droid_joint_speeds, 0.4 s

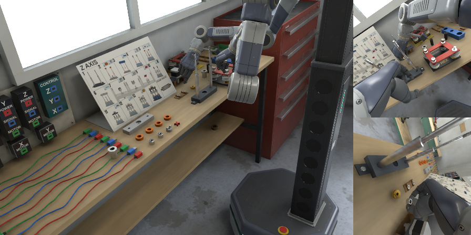R joints -20 33 3 54 40 -73 -112, 527 63 46, 37 17 -91, -40 92 0, 6, tips 15 32 124, 16 61 125, 6 45 65, -10 41 58, -21 41 53. L joints -85 -27 27 129 -16 -78 64, 293 46 131, -1 -18 -98, -100 4 0, 18, tips 15 -24 124, 15 -70 126, 6 -44 74, -10 -40 66, -21 -39 59. Torso joints 669. Base. Camera -366 1196 698, 56 -65 -51, -79 -61 -8

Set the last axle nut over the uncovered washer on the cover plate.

[0.08, -0.72, 0.10, 1.31, -0.25, -0.12, 0.81, 1.00, 0.000, 0.012, -0.004, 0.001, -0.015, -0.006, 0.000, 0.000, -0.002, 0.000, 0.004, -0.004, 0.001, 0.001, -0.003, 0.00, 0.00, 0.01, 0.00, 0.01, 0.00, -0.01, 0.82, 0.000, 0.000, 0.000, 0.000, 0.000, 0.000, 0.000, 0.000, 0.000, 0.000, 0.000, 0.000, 0.000, 0.000, 0.000, 0.000, 0.000, 0.000, 0.000]
